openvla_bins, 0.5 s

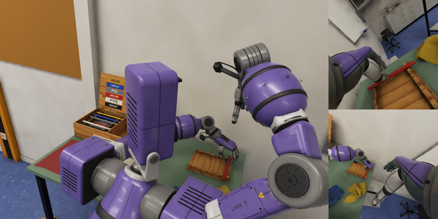R 244 11 733, -7 89 45, 54 -35 77, 96, tips 15 -12 123, 21 106 124, 4 106 125, -13 107 122. L 316 255 1134, 13 92 37, -91 -5 42, 17, tips 15 -31 125, 21 -62 125, 4 -62 125, -13 -63 122. Base. Camera 787, 6 -89 -46

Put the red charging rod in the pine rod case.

128 128 128 128 128 128 255 128 128 128 128 128 128 128 128 128 128 128 128 127 136 132 128 128 128 45 128 128 128 128 128 128 128 128 128 128 128 128 128 128 128
